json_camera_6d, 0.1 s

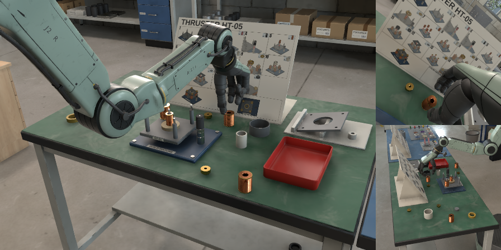R 123 -65 1146, 5 88 48, 50 -44 75, 54, tips 20 20 149, 31 92 150, 8 93 150, -13 49 79. Base. Camera 565, -5 -88 -47
{"arm": {"position": [0.123, -0.065, 1.146], "rotation": [-0.862, -0.200, 0.466, 0.504, -0.435, 0.746], "gripper": 0.054, "thumb": [0.020, 0.020, 0.149], "index": [0.031, 0.092, 0.150], "middle": [0.008, 0.093, 0.150], "ring": [-0.013, 0.049, 0.079]}, "base": [0.000, 0.000, 0.000]}

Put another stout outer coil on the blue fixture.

{"arm": {"position": [0.123, -0.057, 1.152], "rotation": [-0.862, -0.200, 0.466, 0.504, -0.436, 0.746], "gripper": 0.046, "thumb": [0.020, 0.025, 0.149], "index": [0.031, 0.087, 0.150], "middle": [0.009, 0.088, 0.150], "ring": [-0.013, 0.049, 0.079]}, "base": [0.000, 0.000, 0.000]}
